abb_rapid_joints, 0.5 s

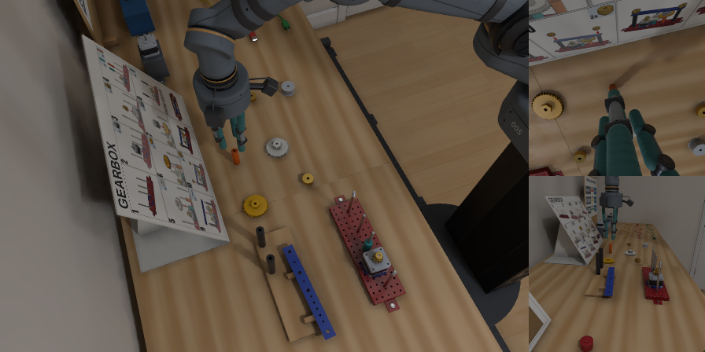R joints 56 -37 62 66 -16 60 -65, 595 -282 89, 0 0 -100, 50 -86 0, 32. Torso joints 823. Base. Camera 666 251 868, -12 -48 -87, -95 32 -5
MoveAbsJ [56.1,-37.4,62.3,66.3,-16.3,60.4,-65.2], vmax, fine, tool0;
g_MoveTo 31.6;
Set_torso [822.6];
Set_base [0.0,0.0,0.0];

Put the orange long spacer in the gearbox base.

MoveAbsJ [55.4,-36.8,67.4,65.0,-14.9,55.8,-63.6], vmax, fine, tool0;
Set_base [0.0,-0.1,0.0];
